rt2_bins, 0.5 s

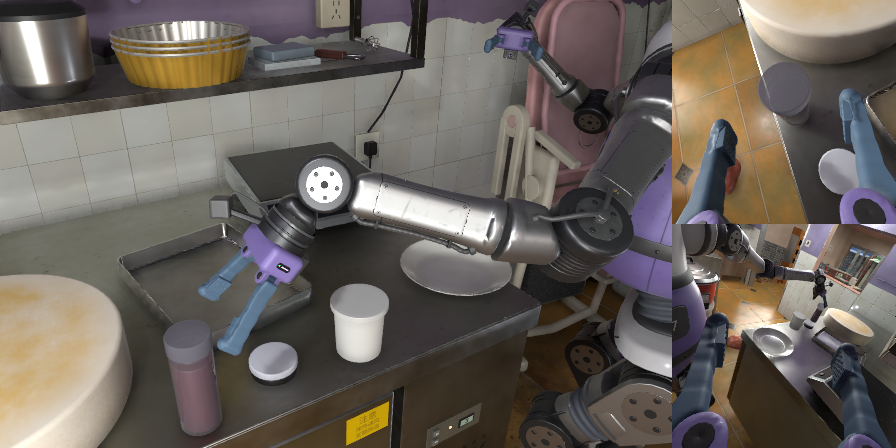R 423 -64 350, -38 92 -7, 92 38 11, 100. L 383 882 168, 32 59 -74, 88 -47 0, 100. Camera -67 1215 581, 55 -69 -47, -78 -62 0

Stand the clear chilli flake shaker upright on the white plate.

0 128 128 128 128 128 128 0 140 145 90 128 128 128 0
